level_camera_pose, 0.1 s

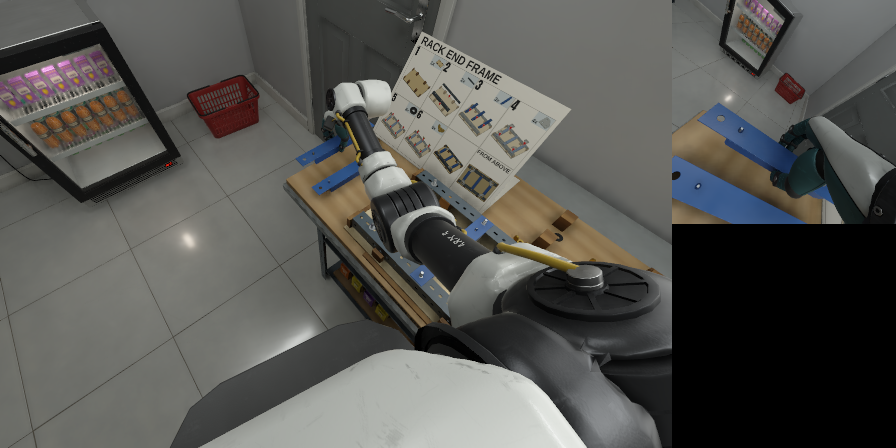R 0 613 659, 0 100 0, -62 0 79, 30, tips 15 24 124, 24 69 125, 6 69 125, -10 42 57, -22 41 52. Base. Head -26 57. Camera 709, 0 84 54, 100 0 0
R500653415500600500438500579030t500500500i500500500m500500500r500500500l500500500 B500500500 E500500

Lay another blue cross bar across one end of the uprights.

R501647414500600500438500579015t504535487i498481494m499482493l501499500
